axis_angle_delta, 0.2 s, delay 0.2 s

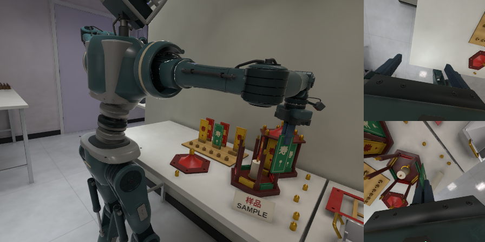R 357 -540 247, 0 0 -100, -53 -85 0, 3. L 378 388 381, 1 -1 -100, 0 -100 1, 110. Base. Camera -366 -702 463, 71 65 -27, 70 -71 9

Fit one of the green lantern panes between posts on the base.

right position: 0.8 1.6 -5.8; rotation: 0.02 -0.04 1.00 2.4; gripper: 0.0
left position: 0.1 0.0 0.0
base: 0.0 0.0 0.0
